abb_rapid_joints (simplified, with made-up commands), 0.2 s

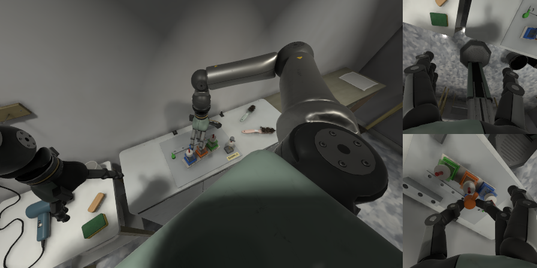R joints 92 60 -108 111 -74 -4 17, 452 -323 201, -2 2 -100, -54 84 3, 17, tips 0 -18 144, 23 77 145, 0 16 146, -23 76 145. L joints 122 33 -107 131 -73 20 -83, 392 124 381, 0 0 -100, 0 -100 0, 126, tips 0 76 145, 23 -74 147, 0 -74 147, -23 -74 147. Torso joints 884. Base. Head -39 53. Camera 113 -48 802, 46 -38 -80, -63 -78 0
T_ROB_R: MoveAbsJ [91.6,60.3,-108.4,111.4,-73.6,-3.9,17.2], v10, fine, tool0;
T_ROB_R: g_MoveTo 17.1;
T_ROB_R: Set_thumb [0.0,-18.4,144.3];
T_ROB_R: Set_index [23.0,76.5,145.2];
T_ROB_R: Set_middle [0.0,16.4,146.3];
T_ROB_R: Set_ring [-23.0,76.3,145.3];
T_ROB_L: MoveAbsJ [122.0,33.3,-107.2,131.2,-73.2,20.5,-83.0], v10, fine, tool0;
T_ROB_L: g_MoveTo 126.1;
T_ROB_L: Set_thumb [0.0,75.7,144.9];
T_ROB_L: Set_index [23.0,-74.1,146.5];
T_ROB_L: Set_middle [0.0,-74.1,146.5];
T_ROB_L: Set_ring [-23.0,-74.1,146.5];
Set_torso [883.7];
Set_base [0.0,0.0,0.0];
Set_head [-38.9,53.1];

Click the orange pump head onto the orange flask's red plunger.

T_ROB_R: MoveAbsJ [91.3,60.4,-108.4,111.2,-73.4,-3.8,17.1], v10, fine, tool0;
T_ROB_R: g_MoveTo 1.8;
T_ROB_R: Set_thumb [0.0,-4.6,138.8];
T_ROB_R: Set_index [23.0,77.6,144.8];
T_ROB_R: Set_middle [0.0,-6.7,136.0];
T_ROB_R: Set_ring [-23.0,77.4,144.8];
Set_base [-0.1,-0.2,0.0];
